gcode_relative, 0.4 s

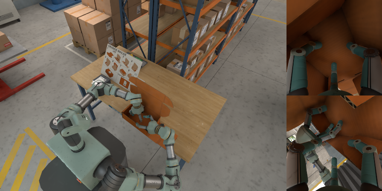R 452 -59 891, 5 90 -44, -87 -17 -45, 74, tips 0 -45 147, 36 29 147, -39 22 146. L 519 31 820, 11 -1 -99, 99 -2 11, 75, tips 0 45 147, 40 -21 146, -40 -24 147. Base. Camera -48 -450 1952, 51 39 -76, 62 -78 1

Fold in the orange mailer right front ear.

T1 G91 G1 X0.0 Y0.0 Z0.0 A0.0 B0.0 C0.0 S75.1
T1 M100 (index) 7.3 -16.8 -3.9
T2 G91 G1 X0.0 Y0.0 Z0.0 A0.0 B0.0 C0.0 S75.2
T2 M100 (index) -1.2 -1.1 0.2
T2 M100 (middle) 1.9 1.1 0.1
